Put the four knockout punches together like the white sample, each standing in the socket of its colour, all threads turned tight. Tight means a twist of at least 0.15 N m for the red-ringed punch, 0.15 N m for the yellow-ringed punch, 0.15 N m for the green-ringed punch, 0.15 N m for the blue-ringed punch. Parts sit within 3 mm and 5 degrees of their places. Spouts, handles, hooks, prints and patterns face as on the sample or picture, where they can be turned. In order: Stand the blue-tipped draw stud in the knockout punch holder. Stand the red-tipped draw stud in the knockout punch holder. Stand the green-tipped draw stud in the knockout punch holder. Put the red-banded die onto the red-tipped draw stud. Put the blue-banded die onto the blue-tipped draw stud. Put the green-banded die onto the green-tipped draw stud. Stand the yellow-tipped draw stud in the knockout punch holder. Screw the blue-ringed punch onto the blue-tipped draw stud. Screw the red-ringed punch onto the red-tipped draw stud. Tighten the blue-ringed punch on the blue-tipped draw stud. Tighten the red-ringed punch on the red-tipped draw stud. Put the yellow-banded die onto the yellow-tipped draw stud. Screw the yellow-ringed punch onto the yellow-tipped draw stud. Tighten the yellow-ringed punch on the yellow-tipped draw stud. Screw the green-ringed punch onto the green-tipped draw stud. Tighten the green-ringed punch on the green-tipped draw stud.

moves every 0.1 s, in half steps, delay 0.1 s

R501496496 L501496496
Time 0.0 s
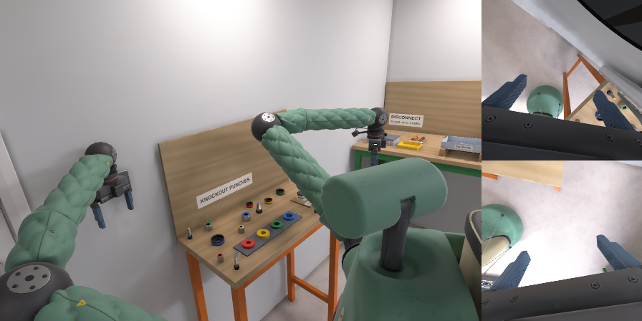C520 R641624540500600500541500591110e522561507 L387615448500600500541500591110e415580326

L503496491
L509498482
L516498461
L523498440
L528496421
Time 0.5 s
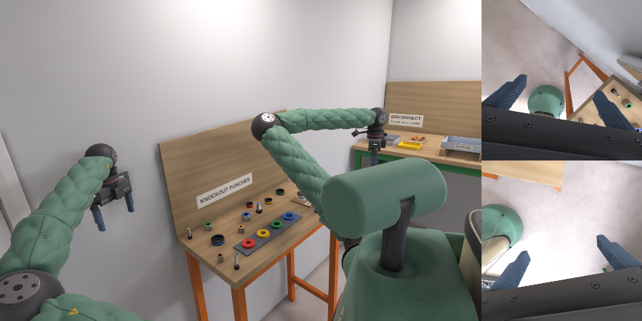C520 R641624540500600500541500591110e522561507 L389615443500600500541500591110e414579321

L535498408
L538498403e494504415
L538498403e500502417
L540498404e501506418
L538500403e502512416
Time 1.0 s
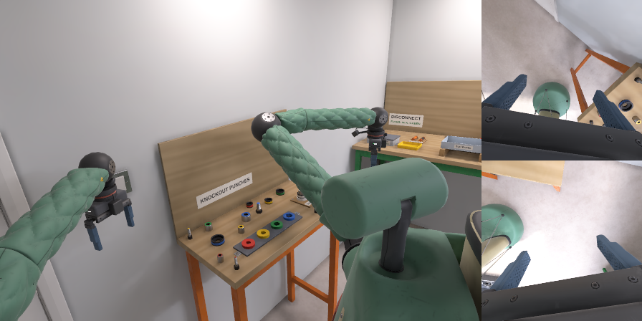C520 R641624540500600500541500591110e522561507 L399615418499600500541500591110e413579296

L537498403e506510417
R501498498 L539498401
L539498401
L537498407
L530498426
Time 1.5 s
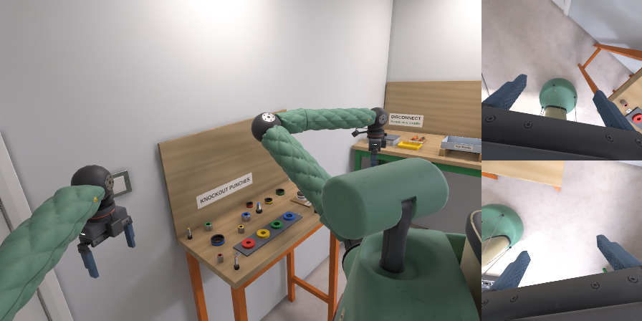C520 R641624540500600500541500591110e522561507 L409616392499600500541500591110e416581270

L521498448e510506461
L510498472
hold
L501498496
L501498496
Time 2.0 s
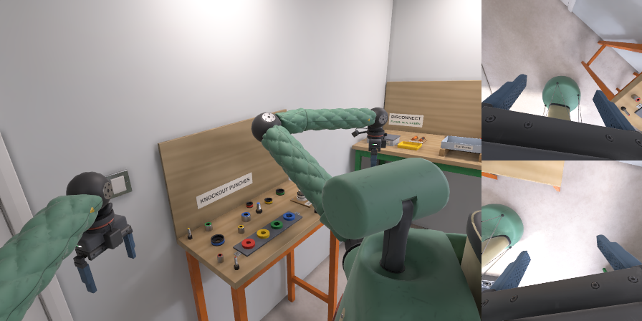C520 R641624540500600500541500591110e522561507 L412616383500600500541500591110e419583259

hold
hold
hold
L504494495
hold
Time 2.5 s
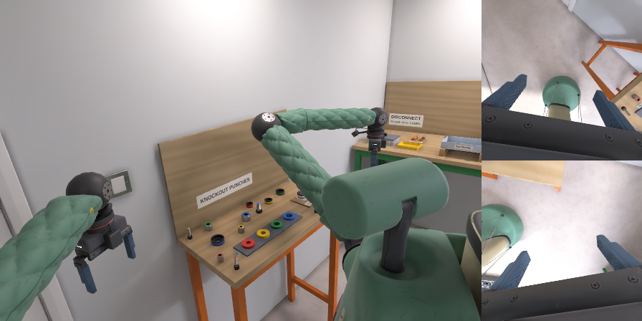C520 R641624540500600500541500591110e522561507 L412616383500600500541500591110e419583259

L502496494
hold
hold
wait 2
R503494499503502499500
R502492501504502499500
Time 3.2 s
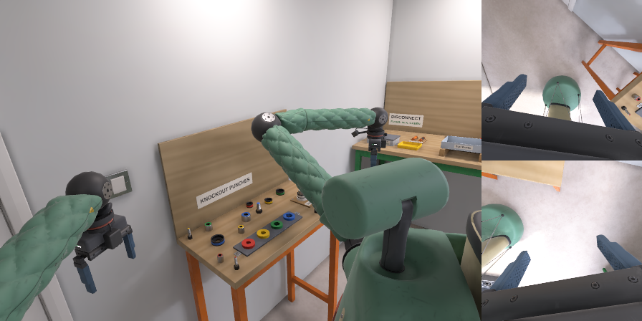C520 R641624540500600500541500591110e522561507 L413615382500600500541500591110e419583258

R501488503507504498500
R502486505511506498500
R504482508514506496500
R505478510517508495500e477512492
R504474512519510494500e474514491
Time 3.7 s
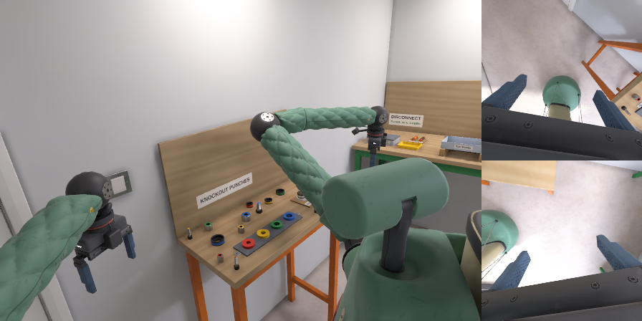C520 R641621542502600508544492589110e520561506 L413615382500600500541500591110e419583258

R504470514521510495500e472510488
R505464515524512493500e473508486
R505458515525514494500e470510483
R505452515530514494500e468510482
R507446517534516493500e466510482
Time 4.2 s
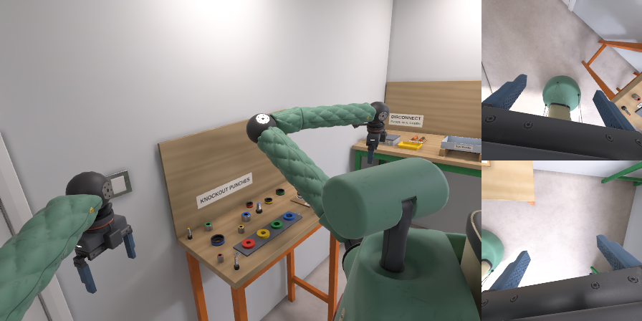C520 R642613546510596527553472580110e516561503 L413615382500600500541500591110e419583258

R507438517536518494500e465510479
R505432515538518494500e463512478
R507424511541518493500e461514478
R506416508544518494500e460514475
R505406504548520496500e459516473
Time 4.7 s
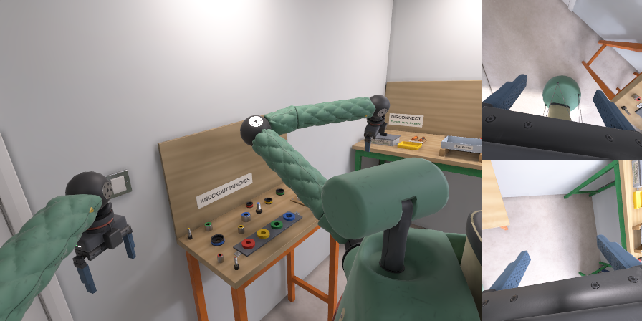C520 R643596551522580555562445556110e510562499 L413615382500600500541500591110e419583258

R503398497550520496500e457516472
R501392490552520497500e457516472
R500386481556520498500e456518469
R497376473559518500500e454520467
R492374461561516502500e454522469
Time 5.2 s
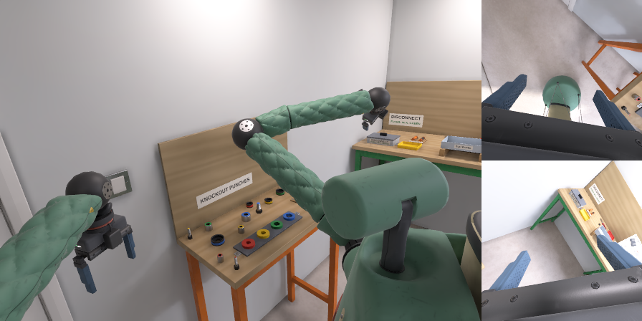C520 R644568550537545581566426511110e502563492 L413615382500600500541500591110e419583258

R490370450564516504500
R487372440566514504500
R484372433568512507500
R482376426569508508500
R479384422569504509500
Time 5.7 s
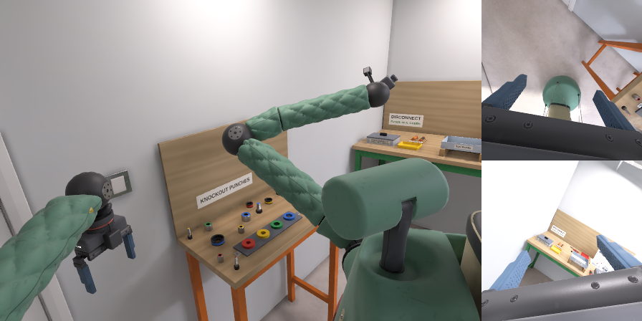C520 R640534536549495587568439459110e494565483 L413615382500600500541500591110e419583258

R478396424566498511500
R477402426566494511500e465524473
R479412429566492511500e469524474
R479420433566488513500e469526479
R478428435564484512500e473524480
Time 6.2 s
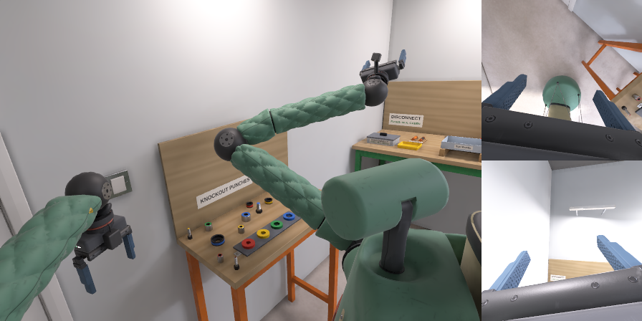C520 R633506516550450570573482434110e487567476 L412615382500600500541500591110e419583258

R481434434562480511500e476522483
R484442433562478511500e477524486
R485450429562478511500e476524485
R486458425562476511500e476526485
R489466422562474511500e477526486
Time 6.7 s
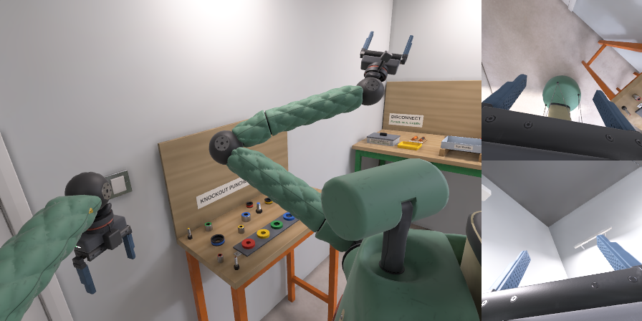C520 R627489497548422541584526452110e484567471 L412615382500600500541500591110e419583258

R491476423562474509500e477526486
R495482424561472509500e477526488
R499490425559470508500e479526488
R502498429559470508500e479526488
R504504429559470508500e476528489
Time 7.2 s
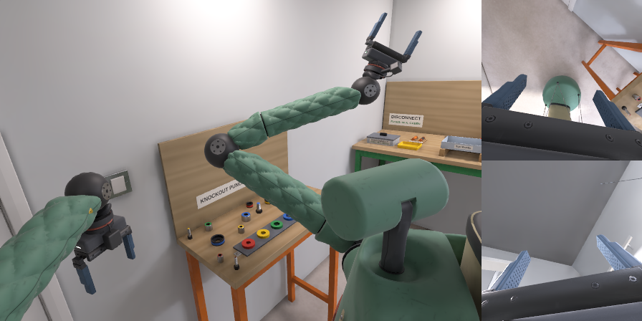C520 R624483476549413505587549499110e481568466 L412616382500600500541500591110e419583258

R506512434559470508500e478528490
R509516439557470505500e478528490
R509522444557468505500e481528489
R512526449556468505500
R514528454554468504500
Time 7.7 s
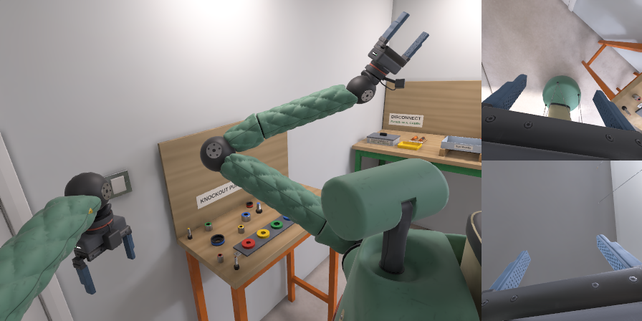C520 R625487458558422475576541550110e477569461 L412616382500600500541500591110e419583258

R516532461554468502500
R514532467552470502500
R516534472552470502500
R516536478551472501500e481524487
R516536484549472500500e482526491
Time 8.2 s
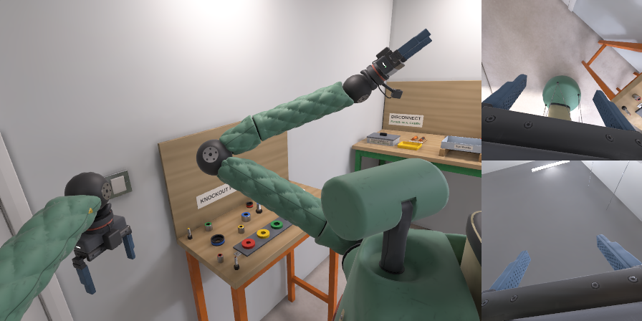C520 R628496447570441460554507584110e475570456 L412616382500600500541500591110e419583258

R514534490547474500500e482524485
R515532493545474499500e482520479
R514532496544474501500e483518475
R515530499542476500500e481516474
R514528503542476500500e483516475
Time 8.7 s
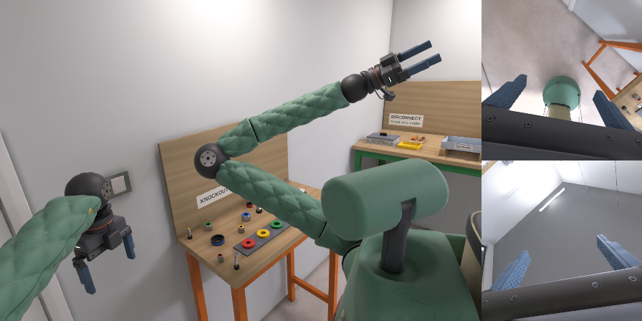C520 R630505444580459457532468589110e473573455 L412615382500600500541500591110e419583258

R513524505539478499500e483514475
R510522508537480498500e484514473
R509522510534482499500e484514473
R509520510532482499500e485514471
R509516512532484499500e485514476
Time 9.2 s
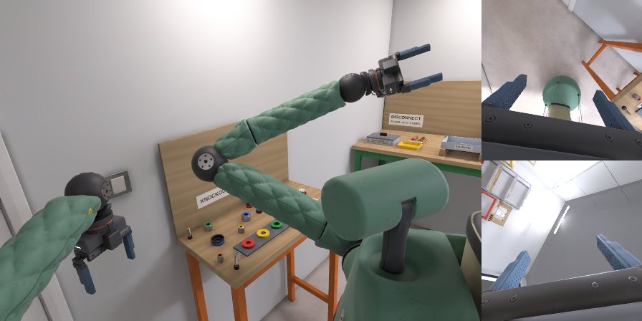C520 R632512446588473461513436576110e472574452 L412616382500600500541500591110e419583258

R509514512530486500500e486514478
R509512512528486499500e485514478
R507512511524486498500e485516478
R505510510522488499500e486516480
R505508510519490500500e487516483
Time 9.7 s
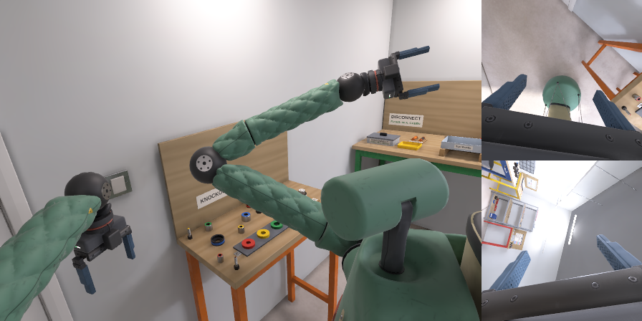C520 R633516448593481468502418556110e470574449 L412615382500600500541500591110e419583258

R506506508517492500500e487516483
R506504508513494498500e489514483
R506504508511494500500e488516485
R504504506508494501500e488518487
R503502503506496500500
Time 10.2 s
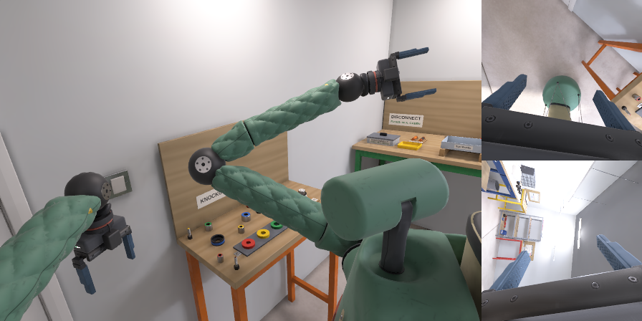C520 R633518451595485473498410543110e470574447 L412615382500600500541500591110e419583258

R503500503504498499500
hold
hold
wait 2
R506498502
R508498503
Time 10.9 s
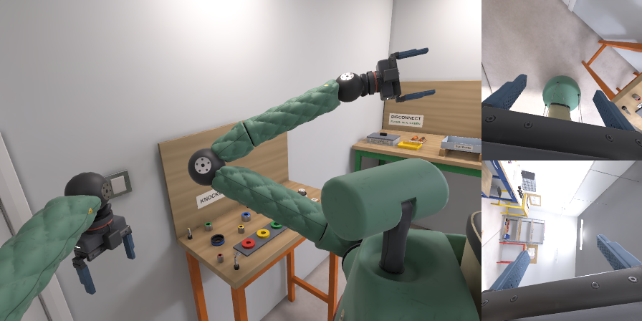C520 R633518451595485474497409540110e470575447 L412615382500600500541500591110e419583258

hold
hold
R506500502
hold
hold
Re491520501
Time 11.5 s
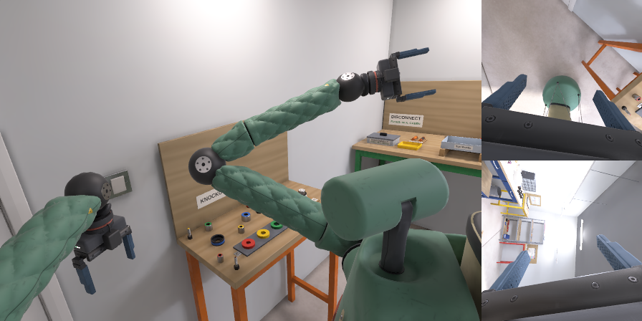C520 R634518451595485474497409540110e470574448 L412615382500600500541500591110e419583258

Re492528516
R504498501e493532525
R497490490497506501500e490528511
R486480474494512500500e488522492
R468458446486524497500e485524488
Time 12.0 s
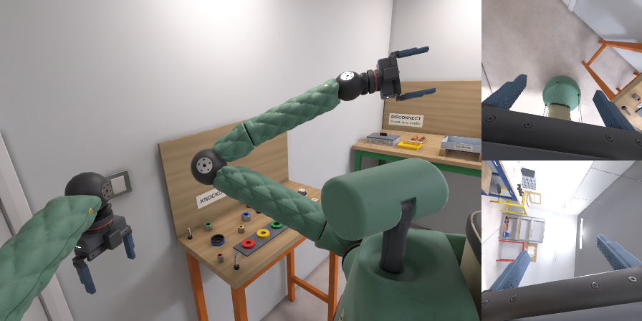C520 R633517450595485471498409542110e470577453 L412616382500600500541500591110e419583258

R450438419479538495500e490536518
R437426403475546491500e497550552
R429424401472550490500e507554577
R425424399471552492500e519550591
R425424399473552493500
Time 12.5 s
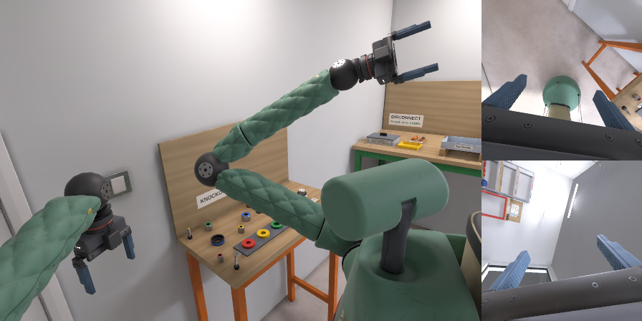C520 R616499426577470444512420559110e471582462 L412616382500600500541500591110e419583258

R423424401473552493500
R421424406472550494500
R415424411474550495500e568512607
R414426414475548498500e582500605
R411434422474544501500e569496580
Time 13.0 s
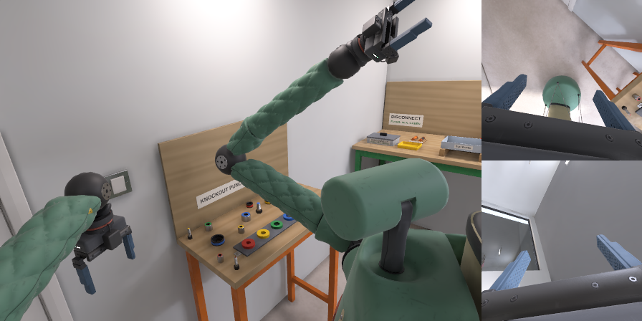C520 R593479400544451425538435565110e486584488 L412615382500600500541500591110e419583258

R406446429475538506500e527500531
R396456434476532513500e497510503
R388468439478526520500e475526487
R389488448482524526500e495534515
R391506455491524526500e551524567
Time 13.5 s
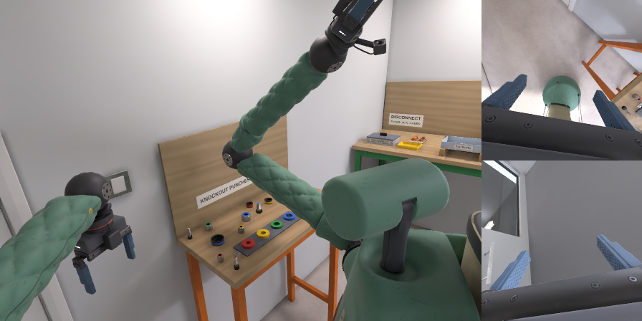C520 R565467381529439427564456563110e492582495 L412616382500600500541500591110e419583258

R415520470498522523500
R438528484502518518500e627492608
R450530486506516513500e619488591
R447534483510518514500e606486571
R426550480514524520500e625478572
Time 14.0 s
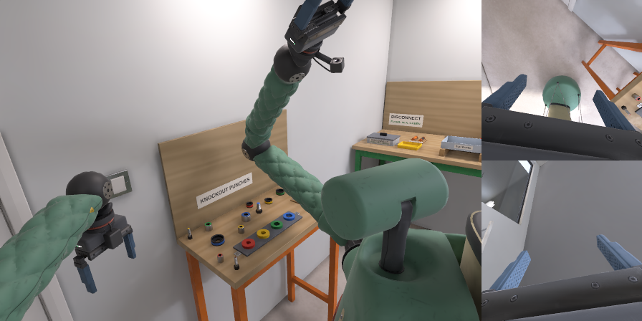C520 R543474375527444422581470550110e511581512 L413615382500600500541500591110e419583258

R411562488519528524500
R408568501522528527500
R409572512525528530500
R410574521528526533500
R409576529532524535500e581480516
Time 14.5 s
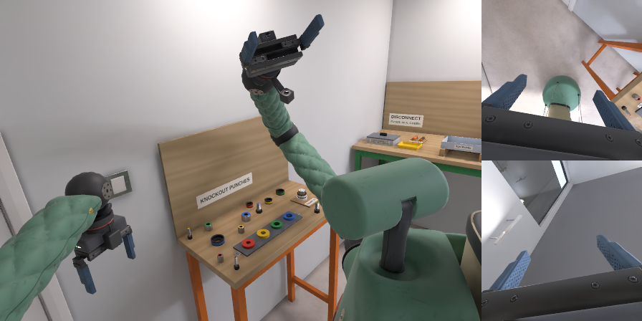C520 R518492374517466408596486523110e542574526 L413615382500600500541500591110e419583258

R415580538535520534500e568484511
R421584544537516532500e552490510
R426594552541514534500e542496508
R437596558543510534500e533502509
R446602564544508532500e526508509
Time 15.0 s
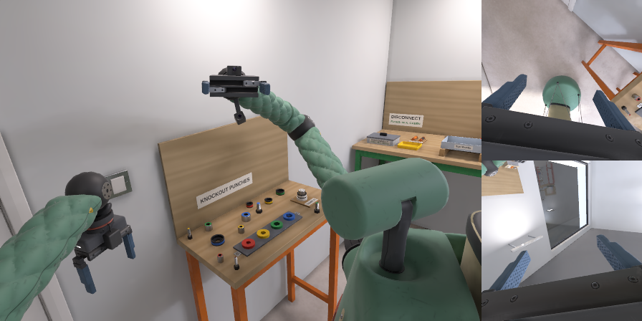C520 R495517387507503400599514508110e560571530 L413615382500600500541500591110e419583258

R455604567544504531500e524510511
R459608573548502527500e520512509
R461608582549498528500e516514510
R466604585548494526500e510514508
R467604592551492524500e509516510
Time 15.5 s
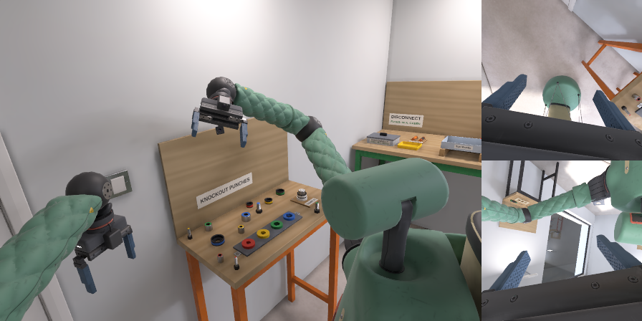C520 R483547409499545411592536518110e568573533 L413615382500600500541500591110e419583258

R473600594550490522500e507518509
R475598599550488520500e506518508
R478596605551486518500e506518508
R483592608550482515500e505520510
R485590614548480513500e503522510
